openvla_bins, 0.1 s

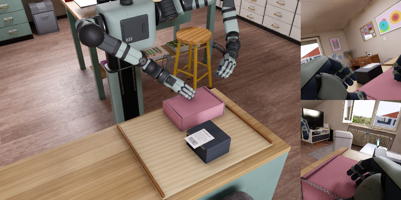R 168 -40 1216, 69 43 58, 45 37 -81, 50, tips 13 8 104, 18 70 105, 3 71 105, -11 68 102. L 300 -113 1218, -54 84 -2, -13 -5 99, 23, tips 13 -21 105, 17 -57 105, 3 -57 105, -11 -57 102. Base. Camera 1683, -5 -79 -60

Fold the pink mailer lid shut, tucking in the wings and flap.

128 128 127 128 128 128 158 128 128 128 128 128 128 128 128 128 128 129 128 127 127 126 135 131 127 72 128 128 128 128 128 128 128 128 128 128 128 128 128 128 128
